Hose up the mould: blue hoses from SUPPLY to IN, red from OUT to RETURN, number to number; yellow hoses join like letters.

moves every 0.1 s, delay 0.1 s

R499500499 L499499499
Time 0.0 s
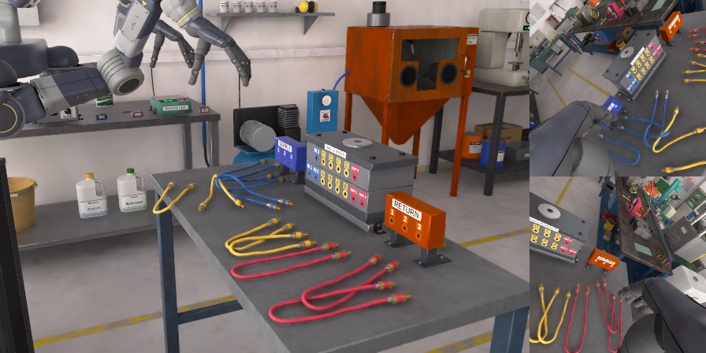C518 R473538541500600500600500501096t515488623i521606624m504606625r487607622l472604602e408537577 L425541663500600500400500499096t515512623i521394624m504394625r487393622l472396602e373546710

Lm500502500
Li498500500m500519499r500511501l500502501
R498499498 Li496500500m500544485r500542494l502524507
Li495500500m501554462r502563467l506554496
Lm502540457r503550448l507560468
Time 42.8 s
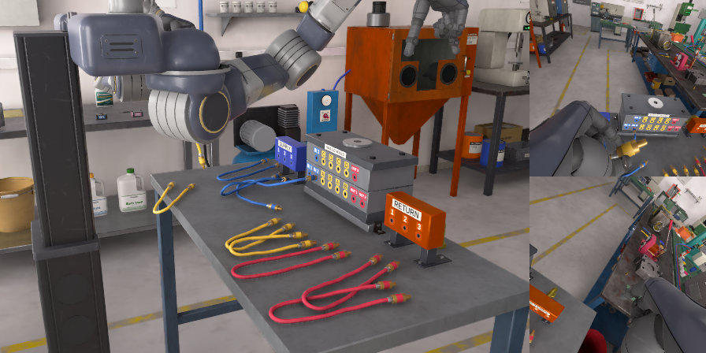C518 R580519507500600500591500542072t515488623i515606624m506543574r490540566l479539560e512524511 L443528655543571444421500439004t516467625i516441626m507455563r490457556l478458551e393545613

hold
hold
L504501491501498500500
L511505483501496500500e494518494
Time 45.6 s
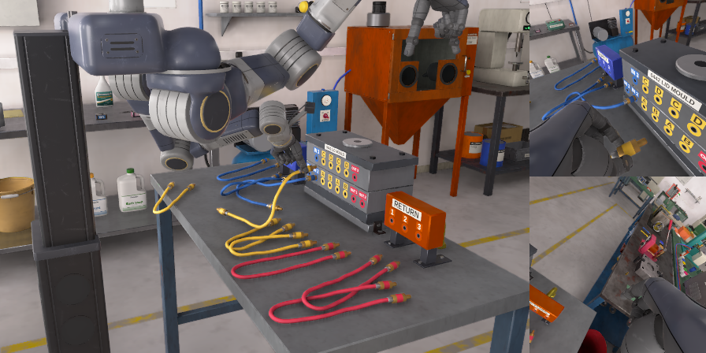C518 R580519507500600500591500542072t515488623i515606624m506543574r490540566l479539560e511524511 L528610603548587513524500403004t517467625i516441626m507455563r490457556l478458551e441593594

L530527501499490501500e535493490
L524524503499493501500e527493491
L518521504499496500500e518495493
L512518504
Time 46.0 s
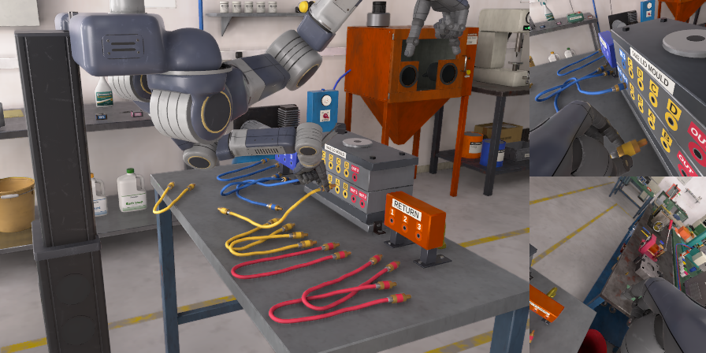C518 R580519507500600500591500542072t515488623i515606624m506543574r490540566l479539560e511524511 L542623604543588519540501408004t517467625i516441626m507455563r490457556l478458551e457590589

L507512503
L505507502
Lt501478492i504523490
Lt500486495i503516494
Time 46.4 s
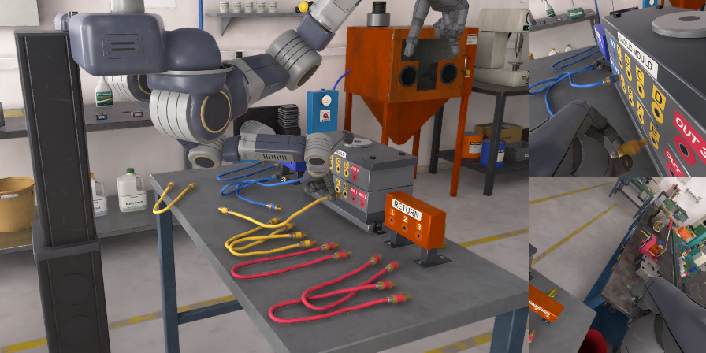C518 R580519507500600500591500542072t515488623i515606624m506543574r490540566l479539560e511524511 L546629605543588519541500409004t517467625i516441626m507455563r490457556l478458551e460589588

Lt500488496i501513495
Li499514495
Lt503487497i501513496
hold
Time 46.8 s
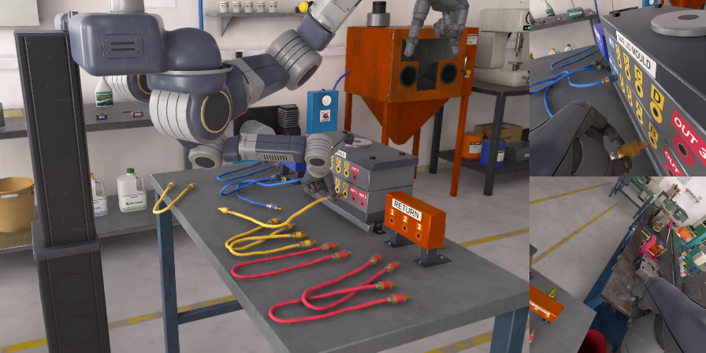C518 R580519507500600500591500542072t515488623i515606624m506543574r490540566l479539560e511524511 L547630606543588519541500409006t516469625i516441626m507455563r490457556l478458551e460589588

L499499500
hold
L499499500
hold
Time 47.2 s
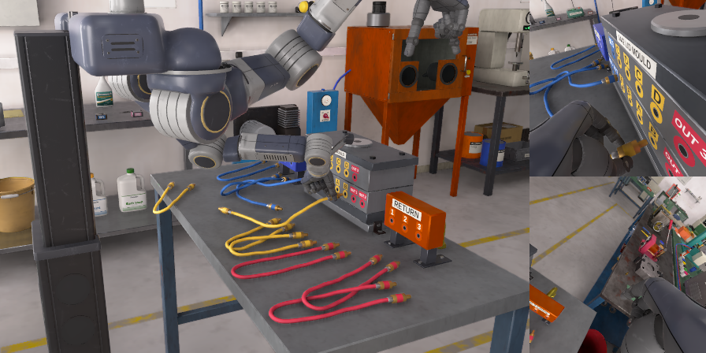C518 R580519507500600500591500542072t515488623i515606624m506543574r490540566l479539560e511524511 L547630606543588519541500409005t517468625i516441626m507455563r490457556l478458551e460589588

hold
L501499499500500501500
L502499500
L503498500499500502500
L504498500
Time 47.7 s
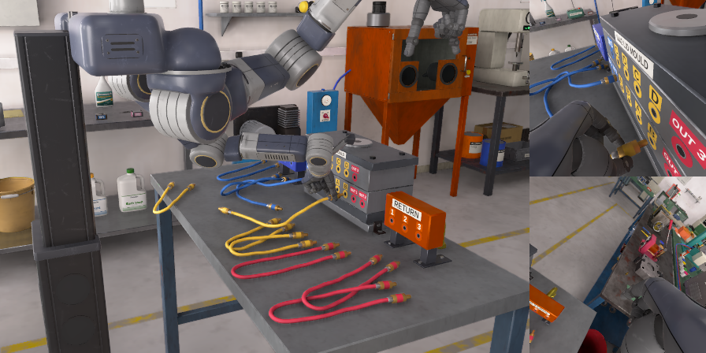C518 R580519507500600500591500542072t515488623i515606624m506543574r490540566l479539560e511524511 L547630606542589519541500409005t517468625i516441626m507455563r490457556l478458551e460589588

L505498500
L505499501
hold
L501498500500500500500
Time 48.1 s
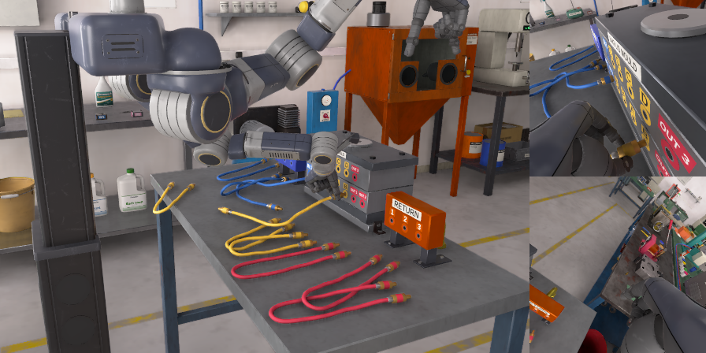C518 R580519507500600500591500542072t515488623i515606624m506543574r490540566l479539560e511524511 L549630607541590518541500409005t517468625i516441626m507455563r490457556l478458551e463587587

L500498500t502484495i503515494
Lt502482494i503518493
Lt503478492i504521491
L498499499t503476491i504523490
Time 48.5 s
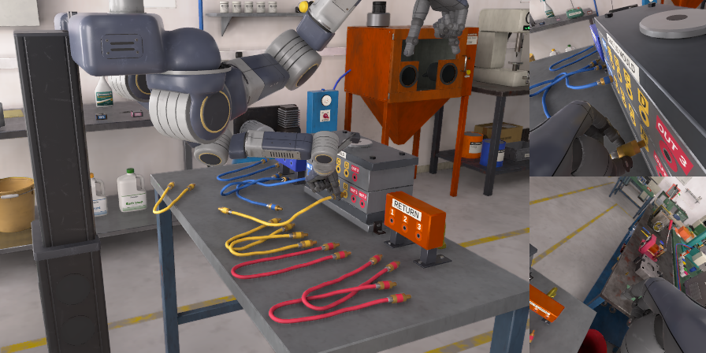C518 R580519507500600500591500542072t515488623i515606624m506543574r490540566l479539560e511524511 L550629607540590518541500409005t517468625i516441626m507455563r490457556l478458551e463587587

L497499498t503475490i503526488
L497499497
L495499497t502482494i503519492
Lt501488497i501513496
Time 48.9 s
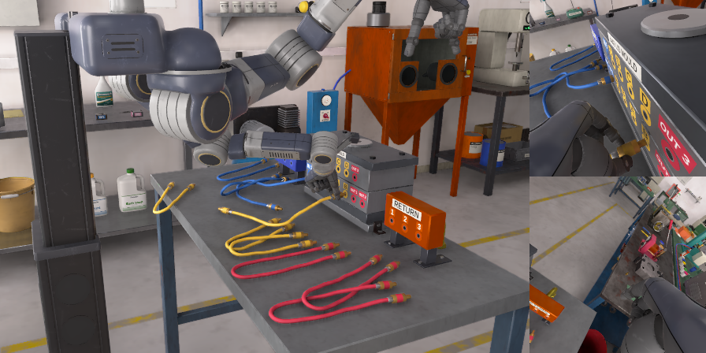C518 R580519507500600500591500542072t515488623i515606624m506543574r490540566l479539560e511524511 L549629606541590518541500409004t517467625i516441626m507455563r490457556l478458551e463588587

hold
hold
Li502513495
hold
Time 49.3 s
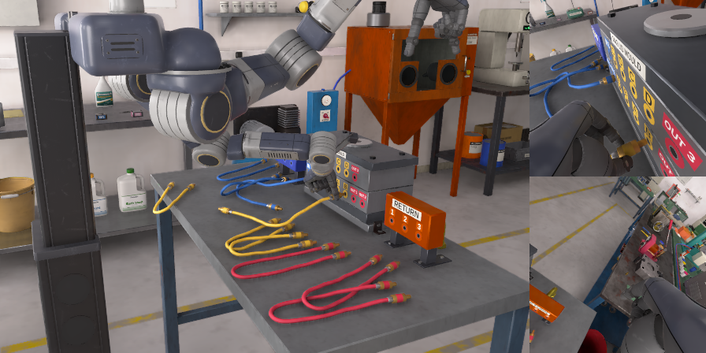C518 R580519507500600500591500542072t515488623i515606624m506543574r490540566l479539560e511524511 L548629606541590518541500409005t517468625i516441626m507455563r490457556l478458551e462588587

L500499499499500502500
L500498499498500504500
L503498500
L505498502
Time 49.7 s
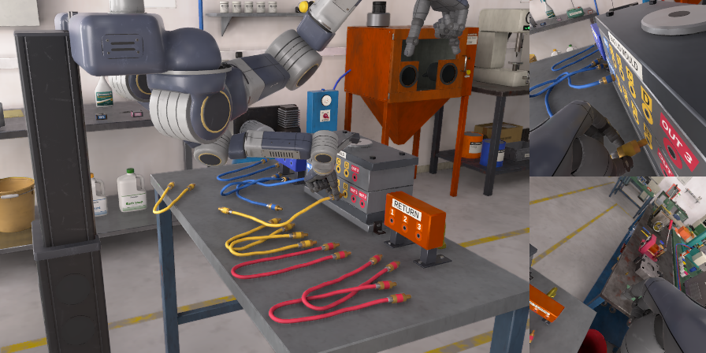C518 R580519507500600500591500542072t515488623i515606624m506543574r490540566l479539560e511524511 L548629606538591517541500409005t517468625i516441626m507455563r490457556l478458551e463587587

hold
L501498500
Lt502484495i502515495
L500499499t503482494i503517494
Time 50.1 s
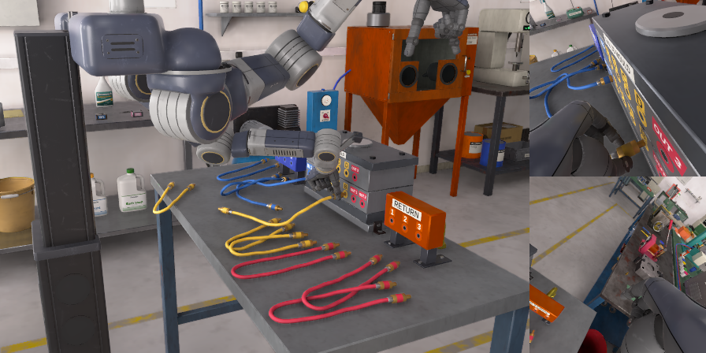C518 R580519507500600500591500542072t515488623i515606624m506543574r490540566l479539560e511524511 L550629607537591516541500409005t516468625i516441626m507455563r490457556l478458551e465586587

Lt503479493i503519492
Lt504474490i505525489
L502498500501497500500t505464483i508534481
L505497500500495500500t505463482i508535480
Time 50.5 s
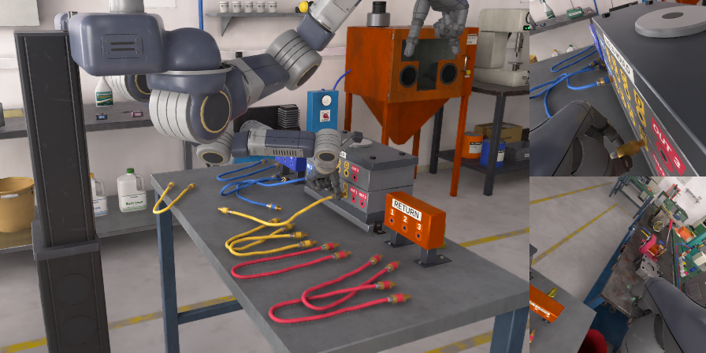C518 R580519507500600500591500542072t515488623i515606624m506543574r490540566l479539560e511524511 L550629607537591516541500409005t517468625i516441626m507455563r490457556l478458551e465586587

L507497499500495500500
L507498500500495500500i508535480
L507498500500494499500
L509498499501495499500
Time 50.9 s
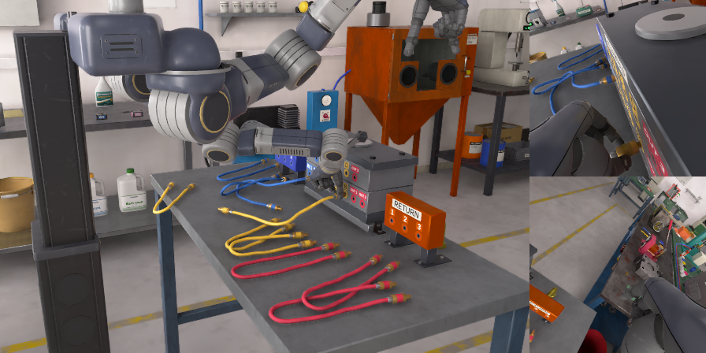C518 R580518507500600500591500542072t515488623i515606624m506543574r490540566l479539560e511524511 L551629607535592519548500412003t516466625i516441625m507455563r490457556l478458551e470584585

L511498499501495499500
L512498500500496499500
L511496500500498498500t506465482i508537480
L510495500500499498500
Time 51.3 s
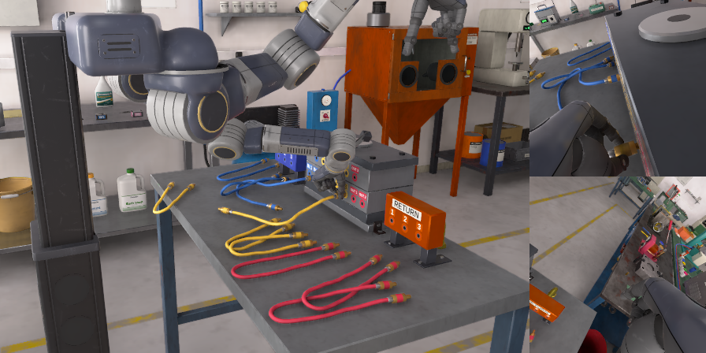C518 R579518507500600500591500542072t515488623i515606624m506543574r490540566l479539560e511524511 L553629607532592522556501417002t513464624i515439626m507455563r490457556l478458551e475581582

L509497501
L507499500
L506500498501501499500
L507501497t508469485
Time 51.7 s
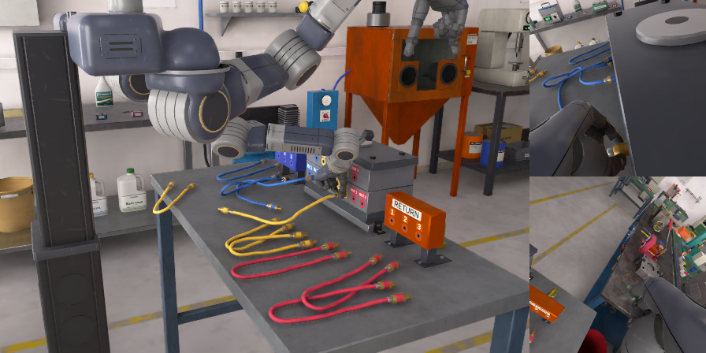C518 R580519507500600500591500542072t515488623i515606624m506543574r490540566l479539560e511524511 L554628607532592523557500418001t511462623i515437626m507455563r490457556l478458551e476580581

L508500496500500498500
L509498495
L508498496500501499500
L507498498
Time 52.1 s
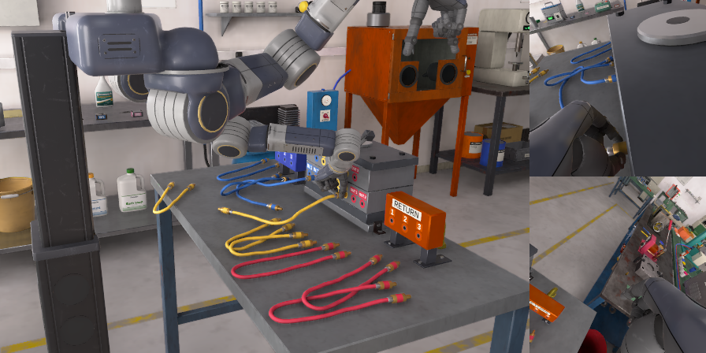C518 R580518507500600500591500542072t515488623i515606624m506543574r490540566l479539560e511524511 L554628607532592524559500419000t511460622i515435627m507455563r490457556l478458551e477580580

Lt509472486
hold
hold
hold
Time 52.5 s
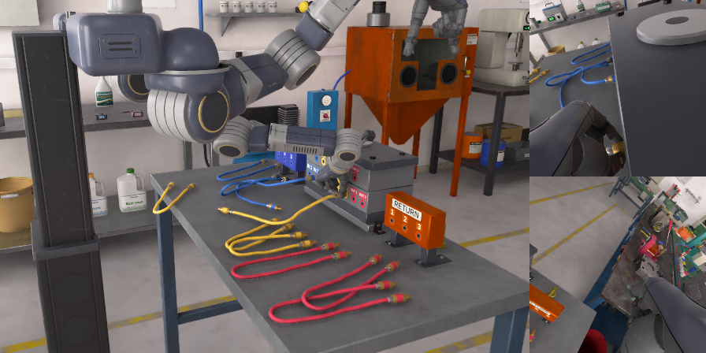C518 R580518507500600500591500542072t515488623i515606624m506543574r490540566l479539560e511524511 L554628607532592524559501419000t511460622i515435627m507455563r490457556l478458551e477580580

L503498499500505499500
L500498499500508499500e490504510
L498498499500508498500i509543478
L497499499500507499500
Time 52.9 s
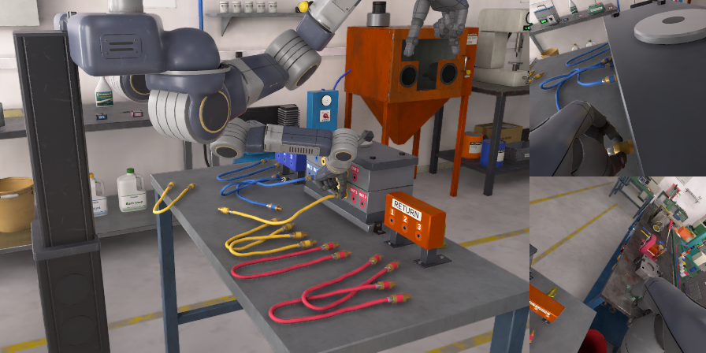C518 R580519507500600500591500542072t515488623i515606624m506543574r490540566l479539560e511524511 L554628607533592522554501416001t512461623i515436626m507455563r490457556l478458551e475581582

L497498499500505499500
hold
hold
hold
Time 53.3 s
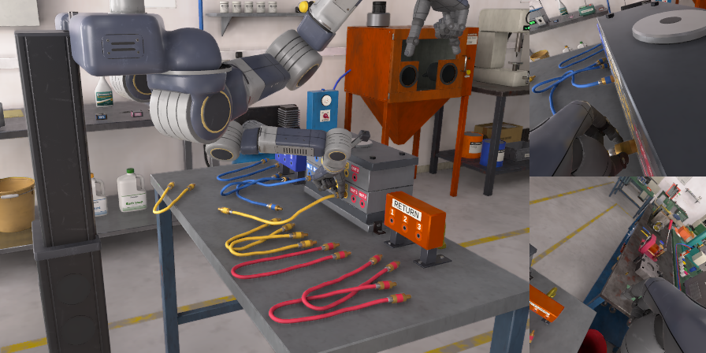C518 R580519507500600500591500542072t515488623i515606624m506543574r490540566l479539560e511524511 L553628607536591520549500413001t514462623i515437626m507455563r490457556l478458551e471583584

R498507493501500499500t500508502i500492502e497503503 Lt502483494i504522493
R496516486502501499500t500512501i500489501e489504508 Lt499500500i500501500
R494528477504502498500t500512501i500488501e484505511 Lt500501500i499498500
R494539470505502497500t500511500i500489500e482508512 L499499499t500502499i499497499
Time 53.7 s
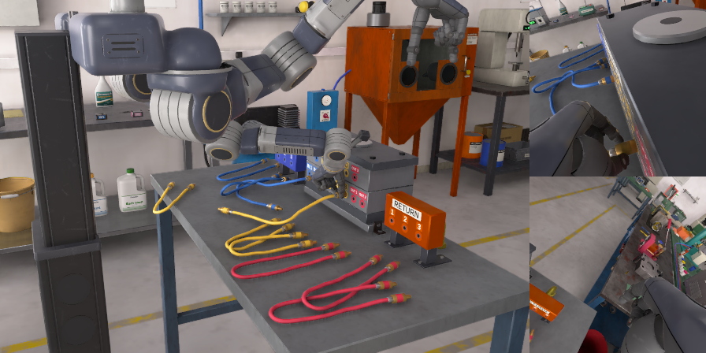C518 R580524503501600502591498541057t515497625i515596625m506543574r490540566l479539560e509525513 L553628607536591520549500413004t514464624i515435627m507455563r490457556l478458551e471583584

R493546466505502497500t500511500i500488500e488515509 Lt500503499i499497499
R492549463505503497500t500511500i500488500e497521504 Lt501509500i500494499m500500502r500501502l500501501
R492549463506503496500t500511500i500488500 L497496498t501511501i500494500m500503504r500500504l501503503
R492548463506502496500t500510500i500488500 L494492497t501509501i501497500m500500505r500501504l500501504
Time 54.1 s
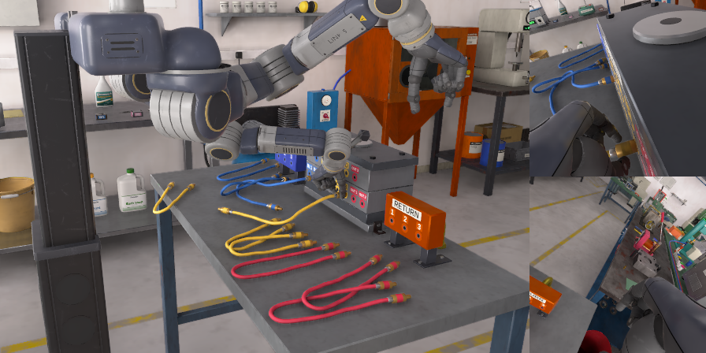C518 R577545488506599511592490537036t515511625i515581625m506543574r490540566l479539560e503531517 L553628607536591520549500413012t514470624i514430626m507455564r490458557l478459552e471583584

R492548463505502496500t500509500i500495500 L489486495501503501500m500500506l500501503
R492548464505503497500t500504500e513519491 L482482494502508502500m500500506r500503504l500499504
R492548464506502497500t500507499i500490498m500500499r500500499l500500499e516518490 L473482493503517503500m500500505r500502504
R492548464506502496500t500502500i500497500m500501500r500501500l501500500e520520485 L466484493505526505500m499500504r500501505
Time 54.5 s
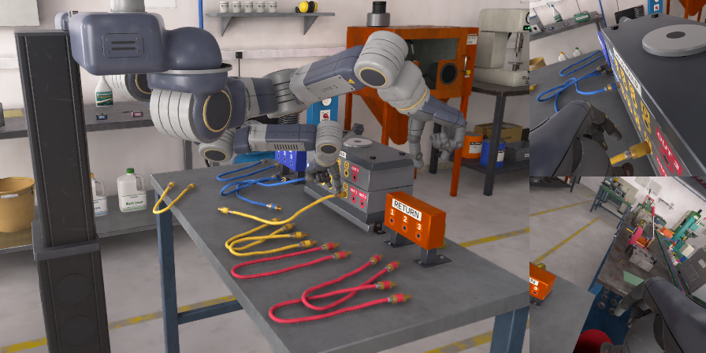C518 R574566473513597519593482532023t515520625i516573625m506543574r490540566l479539560e508541515 L547622605536592518540503408019t515477624i515428626m507457571r490460562l478460556e466584587

R492547464505502496500t500507499i500493499m500500499r500500499e522521481 L461486492507531505500i499501499r500500502l500500501e445512522
R492547465505502496500t499500500i500503501m500500501r500500501e523520478 L459487491508534505500m500500501r500500502e437509520
R492545467505502496500t500499500e522520476 L459488491508535504500e433505516
R493541469504501496500e520521474 L460488491508534502500l501501501e429495516
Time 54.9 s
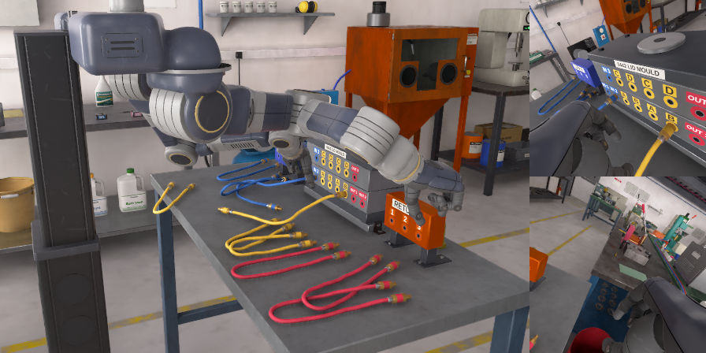C518 R571588458519594527592473528017t515524624i516569625m506543574r490540566l479539560e518550506 L530616601536593511492515401019t515477624i515429625m506456574r490460566l478460558e442590596

R494538472504501497500t500499500e518521474 L459487492509534501500e427473525
R494535475504501497500r500500499e515519474 L458487492509535500500e423456525
R496526480503501497500 L457489492508534499500l500501501e421448513
R497516487 L460490492508531499500e427444503
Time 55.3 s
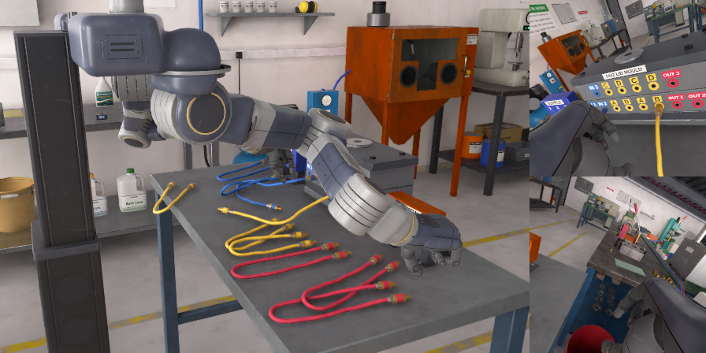C518 R569604446525591532591467524019t515523624i516570626m506543575r490540566l479539560e526559494 L512610597539592504444528422019t515477624i515429625m506456574r490460566l479461559e409580606

R498508493 L468492494506524498500
L479494497503516498500
L490497499501508499500
R500500500 L497499500500503500500
